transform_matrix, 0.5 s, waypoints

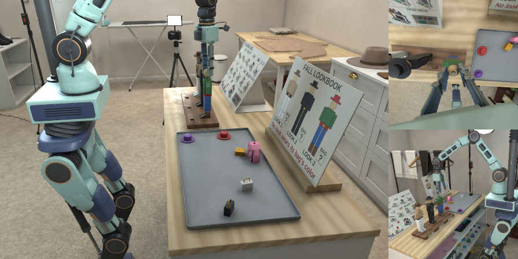R 510 191 241, 2 0 -100, 33 -95 1, 31. Base. Camera 319 -1039 586, 9 89 -45, 99 -11 -2
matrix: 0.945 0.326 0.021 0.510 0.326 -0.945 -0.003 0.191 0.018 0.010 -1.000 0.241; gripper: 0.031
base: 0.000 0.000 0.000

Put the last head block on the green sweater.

matrix: 0.945 0.327 0.020 0.510 0.327 -0.945 -0.002 0.192 0.018 0.008 -1.000 0.233; gripper: 0.044
